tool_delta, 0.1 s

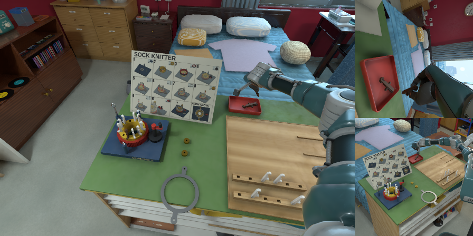R 375 530 678, 57 80 16, -27 0 96, 0, tips 15 36 124, 16 57 125, 7 44 67, -10 41 59, -21 41 53. Base. Head -20 47. Camera 652, 0 73 68, 100 0 0

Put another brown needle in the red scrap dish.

R500501512501498503500t501506498i501494498m500500500r500500501l500499500 B500500500
